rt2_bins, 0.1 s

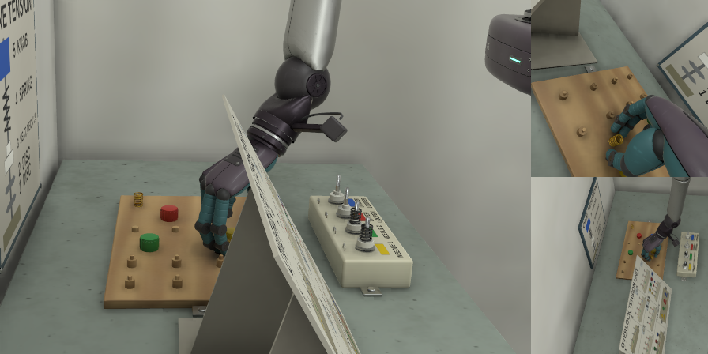R 502 87 16, 0 0 -100, 82 58 0, 23, tips 15 28 124, 24 66 125, 6 66 126, -10 40 66, -21 39 59. Base. Camera 511 1062 423, -4 -95 -30, -100 3 5

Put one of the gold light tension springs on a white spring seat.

0 128 128 128 128 128 128 211 128 133 128 128 124 128 128 124 128 128 128 128 128 128 128 128 128 128
